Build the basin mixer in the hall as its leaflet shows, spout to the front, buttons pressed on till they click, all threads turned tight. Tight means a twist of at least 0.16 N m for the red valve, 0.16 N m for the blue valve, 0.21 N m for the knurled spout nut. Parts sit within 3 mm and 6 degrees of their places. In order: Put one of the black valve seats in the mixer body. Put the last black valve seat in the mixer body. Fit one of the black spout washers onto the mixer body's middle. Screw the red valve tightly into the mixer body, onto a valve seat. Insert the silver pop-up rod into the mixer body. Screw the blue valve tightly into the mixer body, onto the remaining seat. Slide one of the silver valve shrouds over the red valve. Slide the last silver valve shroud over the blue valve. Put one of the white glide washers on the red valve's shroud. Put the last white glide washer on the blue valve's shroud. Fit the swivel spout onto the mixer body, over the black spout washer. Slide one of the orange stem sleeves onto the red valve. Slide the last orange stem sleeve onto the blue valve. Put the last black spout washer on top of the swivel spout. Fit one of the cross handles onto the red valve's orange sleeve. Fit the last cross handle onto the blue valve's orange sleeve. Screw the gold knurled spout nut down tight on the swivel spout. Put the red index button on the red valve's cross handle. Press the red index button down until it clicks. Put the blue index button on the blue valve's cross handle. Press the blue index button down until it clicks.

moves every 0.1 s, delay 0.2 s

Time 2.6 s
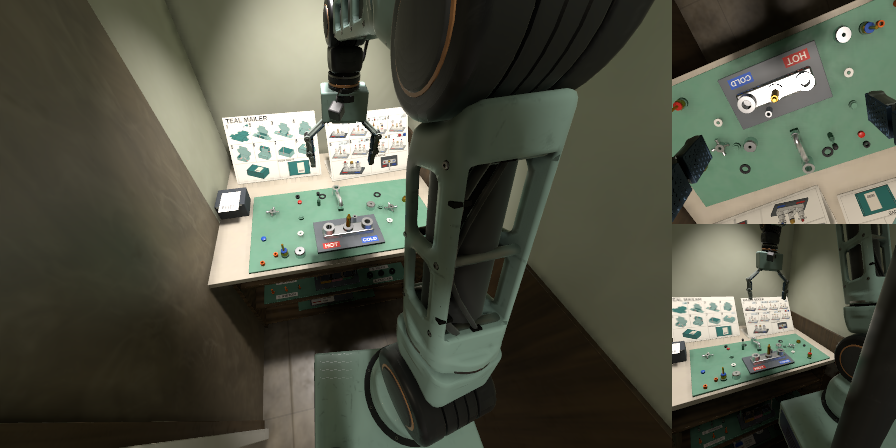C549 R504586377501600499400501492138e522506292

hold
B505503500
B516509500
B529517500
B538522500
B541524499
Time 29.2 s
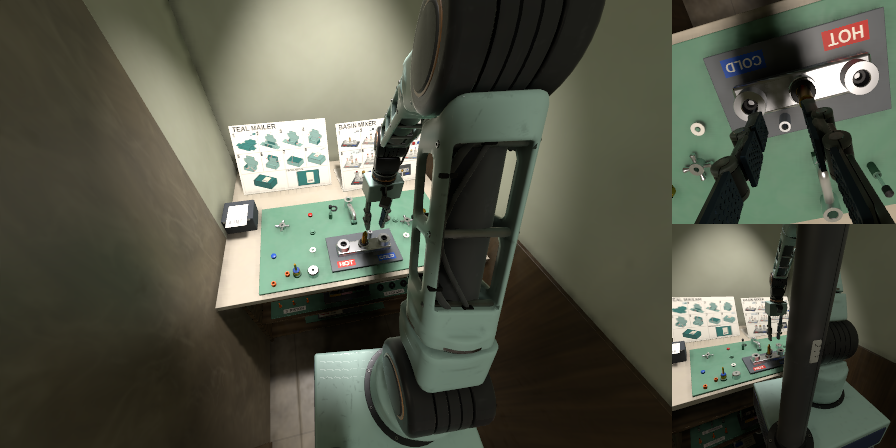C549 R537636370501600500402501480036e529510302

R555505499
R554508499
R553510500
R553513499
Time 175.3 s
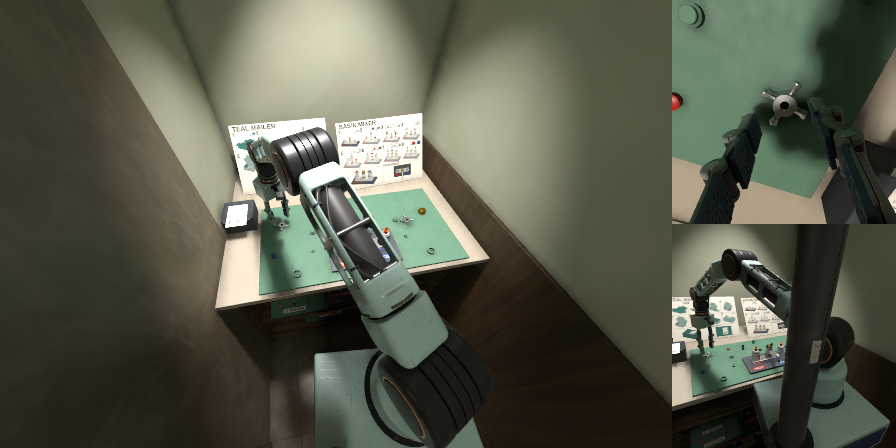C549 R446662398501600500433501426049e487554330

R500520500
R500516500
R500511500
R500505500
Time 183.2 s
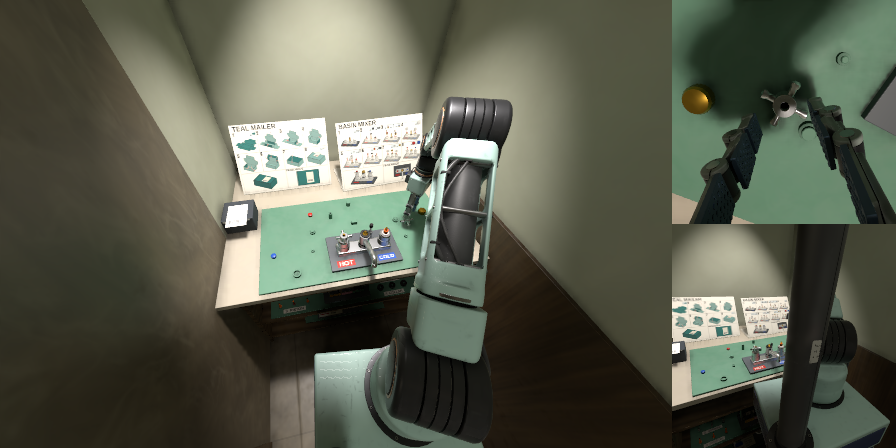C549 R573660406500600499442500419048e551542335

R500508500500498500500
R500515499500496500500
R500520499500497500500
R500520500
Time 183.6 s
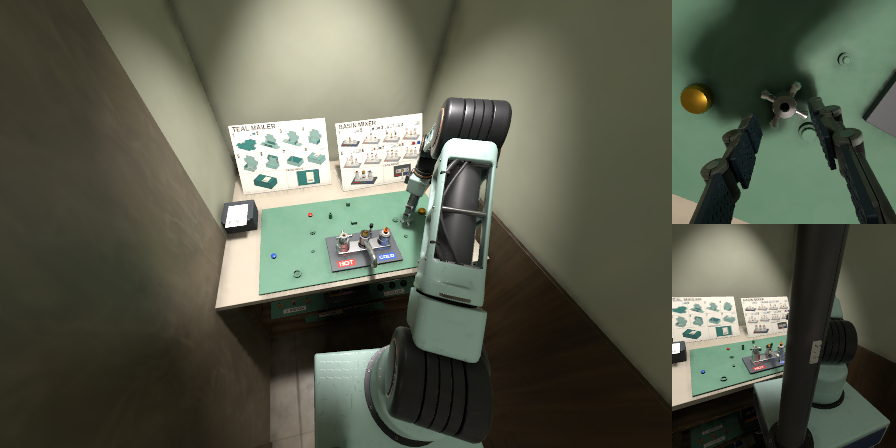C549 R573664405500600499445500417048e551544336

R500516500500499500500
R500511500
hold
R500501500
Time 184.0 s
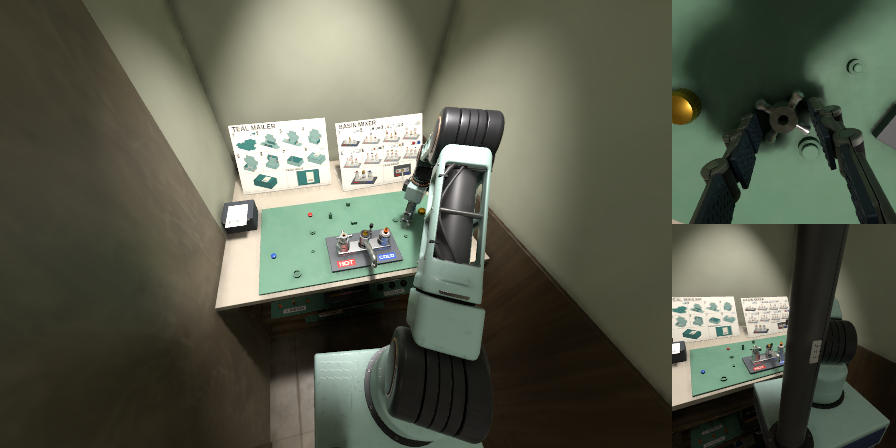C549 R573670405500600499446500416048e552548338

R500500500500500500477
hold
hold
hold
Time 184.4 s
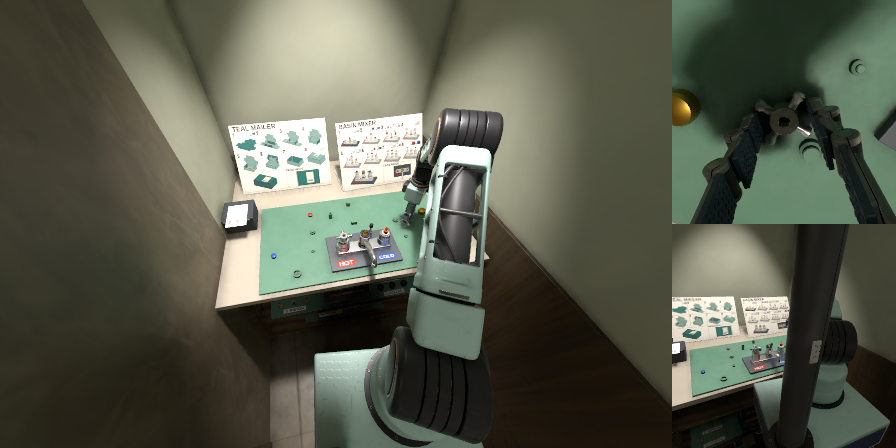C549 R573670405500600500446500416038e552548338

hold
hold
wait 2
R500490499
R498479497
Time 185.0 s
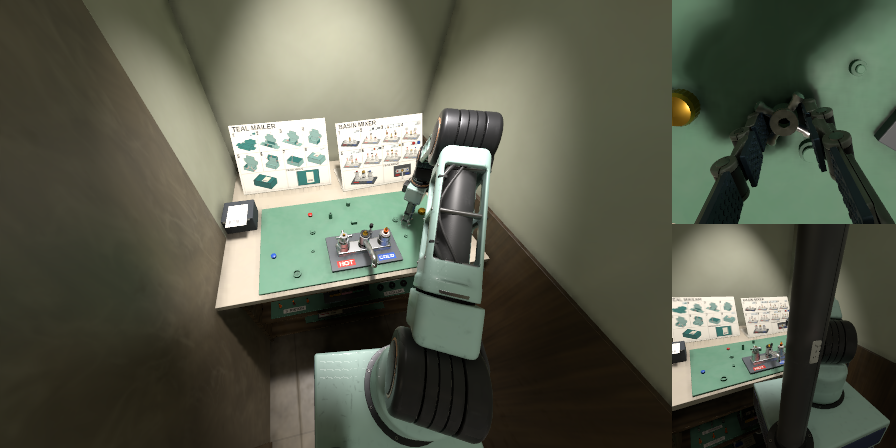C549 R573670405500600500446500416036e552548338

R492467492
R486461486
R481461480
R477465475499501500500
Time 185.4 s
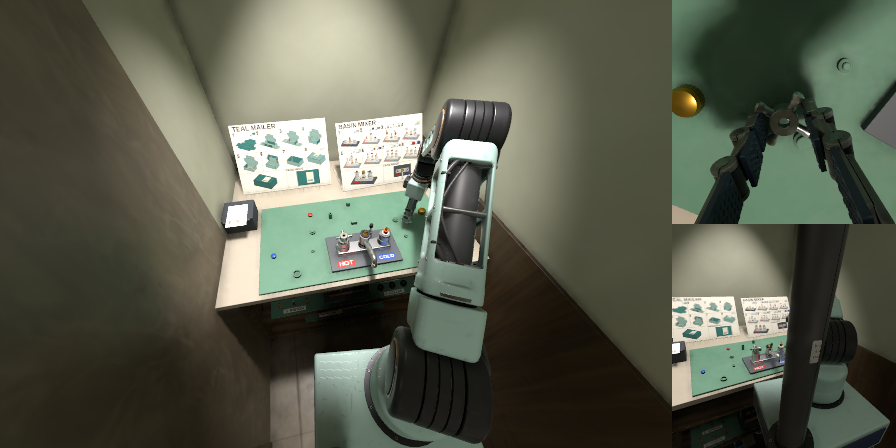C549 R571660403500600500446500416036e549537332

R474469472
R471472470
R469477469
R470481468
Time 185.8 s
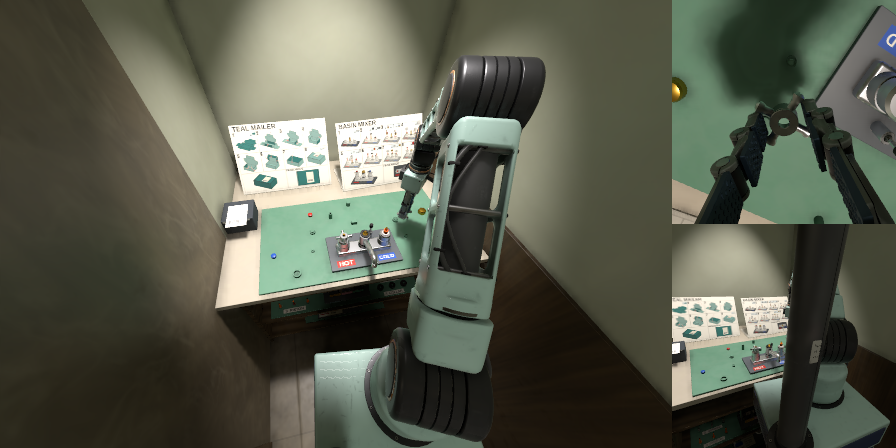C549 R559644390501600500445501416036e542522320

R471487468
R473494472
R481503481
R489508489
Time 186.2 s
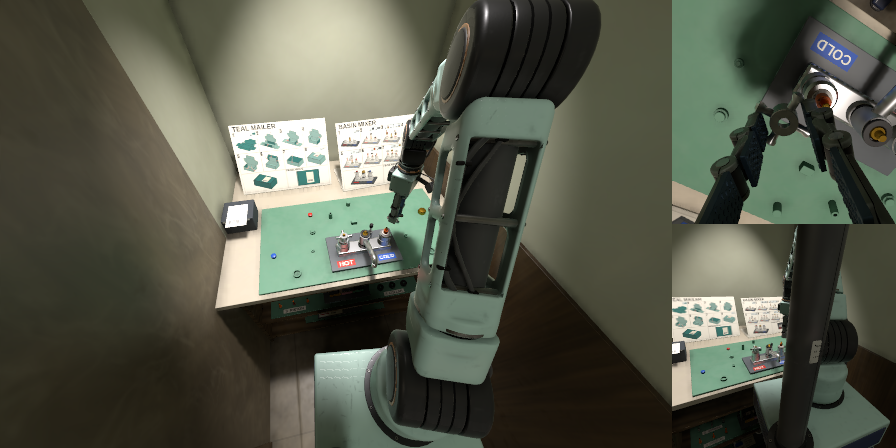C549 R548638378501600500445501416036e536513308

R495507495
hold
hold
hold
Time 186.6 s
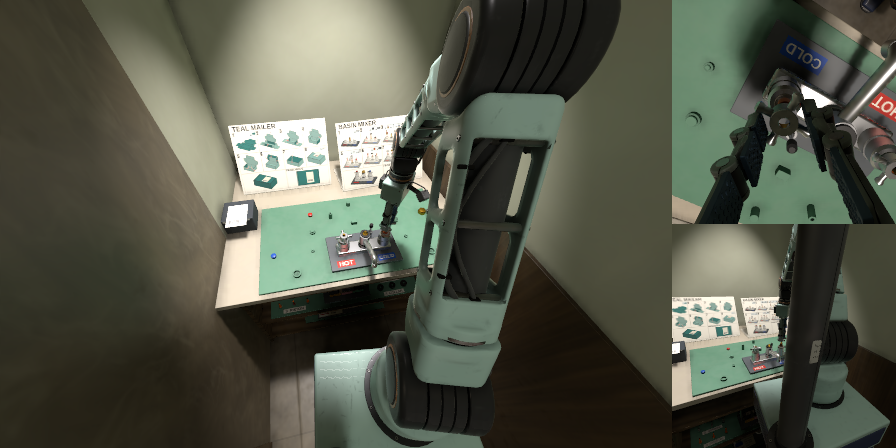C549 R543640374501600499445500416036e535513307

R500501500
R500503500500501500500
R500504500
R500505500
R500505500
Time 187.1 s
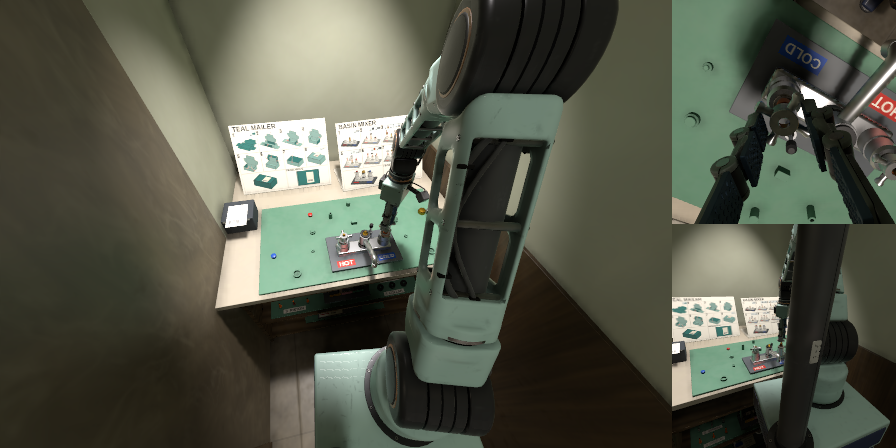C549 R543641374500600499444500417036e536513308

R500506500
R500505500
R500504500
R500504500
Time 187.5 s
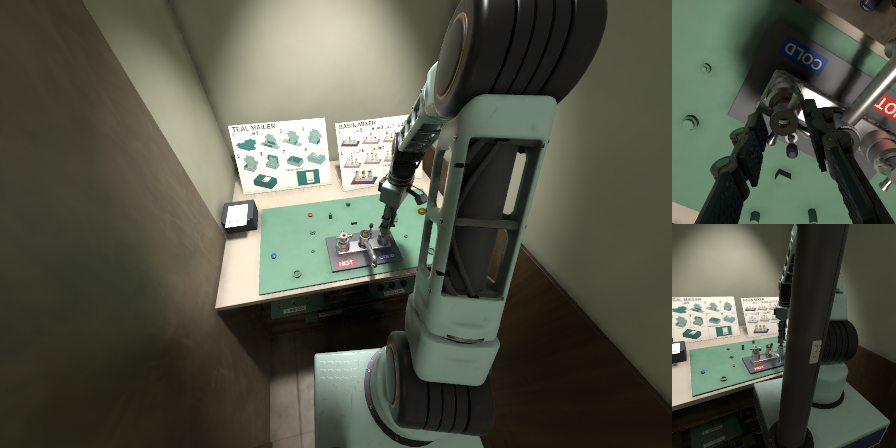C549 R543644374500600499444500417036e536514310

R500505500
R500505500
R500505500
R500505500
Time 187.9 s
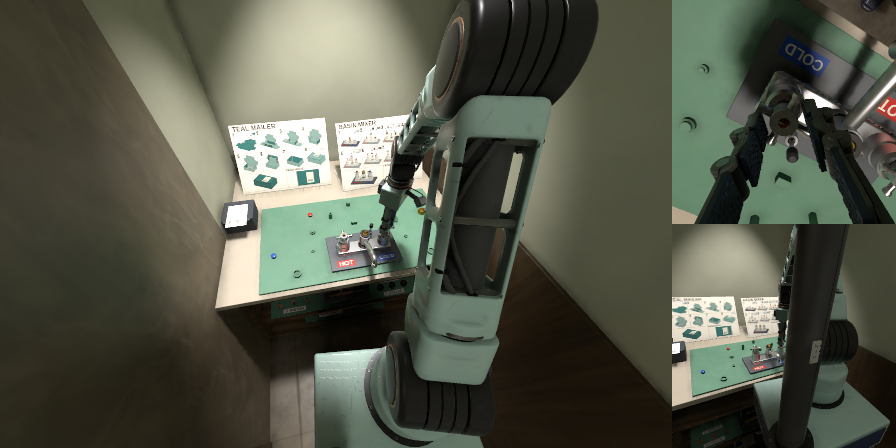C549 R543646374500600499444500417036e536515311

R500505500
R500504500
hold
hold
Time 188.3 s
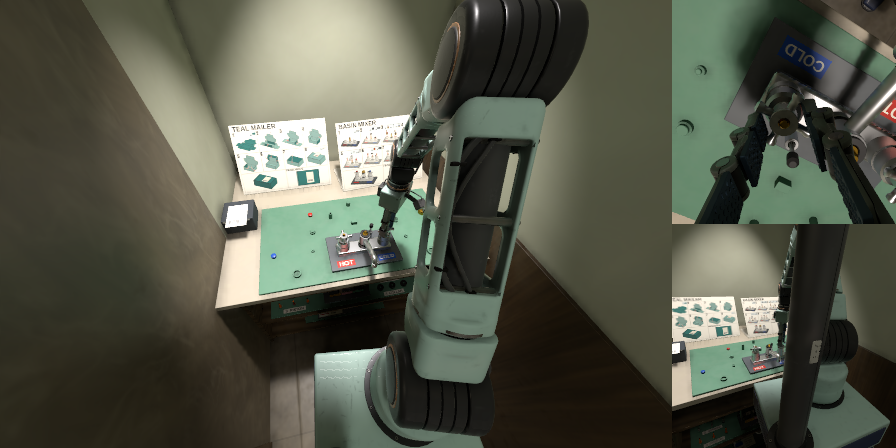C549 R543648374500600499444500417036e536516312

R500501500500500500512
hold
hold
hold
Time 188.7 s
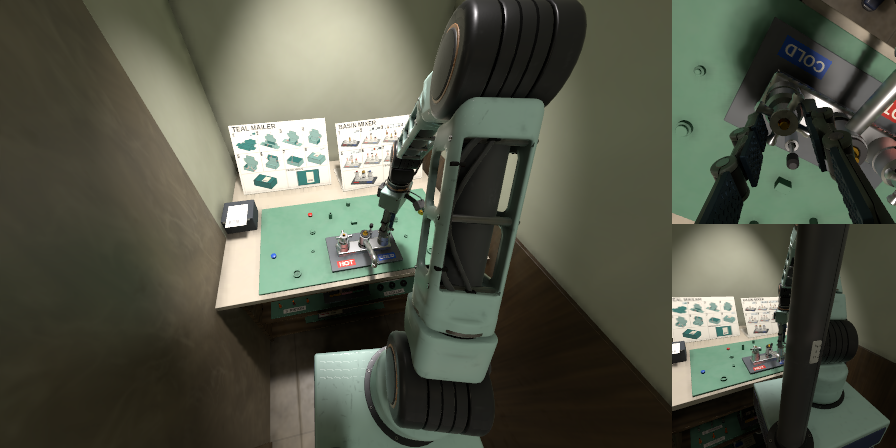C549 R543648374500600499444500417042e536516312

R500497500
R500488500e495495494
R501479501500501500496
R506476505500503500500
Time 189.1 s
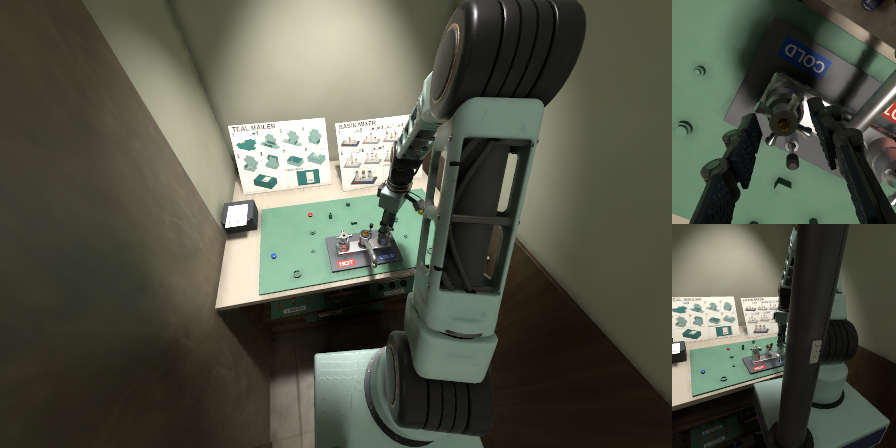C549 R543647373500600499444500417048e535515311

R514480512500506500500
R525488523500510500500
R533497530500514500500
R537504534500516500500
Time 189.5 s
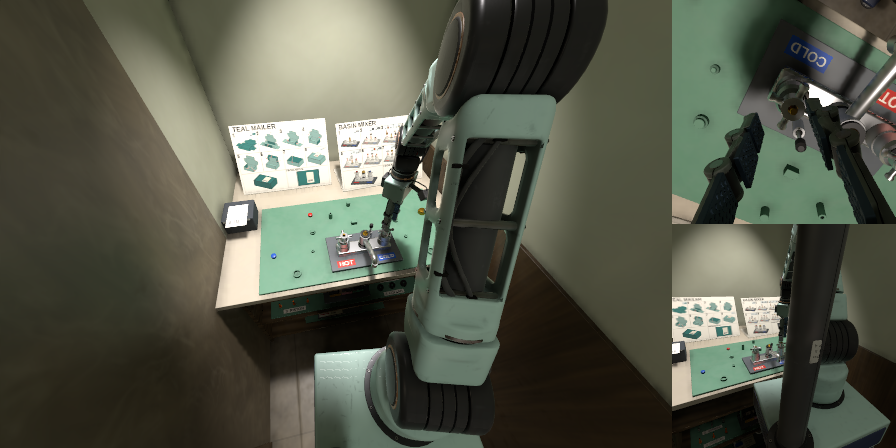C549 R548638378501600500439500421044e536515310

R537509535500517500500
R536512534500517500500
R535514533501517500500
R535515532501517499500
